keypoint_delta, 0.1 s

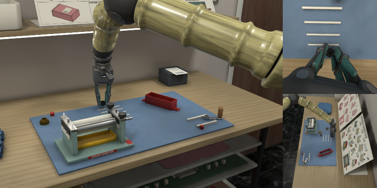R -152 515 1232, -2 100 4, -97 -1 -24, 22. Base. Camera 562, 1 37 93, 100 -3 0

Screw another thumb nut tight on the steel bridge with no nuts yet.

R497489472493500492510500506 B500500500
